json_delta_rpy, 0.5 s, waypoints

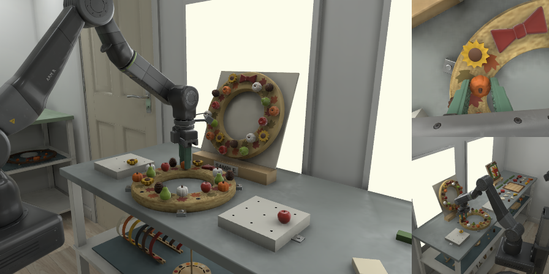R 572 -223 49, 0 0 -100, -56 -83 0, 30. Base. Camera -280 -783 384, 85 48 -23, 49 -87 0

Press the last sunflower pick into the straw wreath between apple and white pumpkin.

{"arm": {"position": {"x": 0.6, "y": -0.7, "z": 19.3}, "rotation": {"roll": 0.0, "pitch": 0.0, "yaw": -0.3}, "grip": 0.36}}
